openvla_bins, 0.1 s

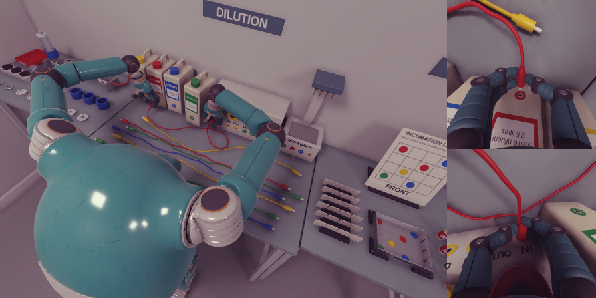R -61 -132 1066, -16 37 91, -88 -46 4, 4, tips 0 -12 144, 12 4 144, -12 13 146. L -367 -232 1109, 11 55 83, -92 -25 29, 9, tips 0 13 144, 12 -13 146, -12 -13 146. Base. Camera 784, 8 -64 -76

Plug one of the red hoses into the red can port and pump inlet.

128 128 128 128 128 128 0 128 128 128 128 128 128 128 128 128 128 127 129 128 129 129 0 128 128 128 128 128 128 128 128 128 128 128 128
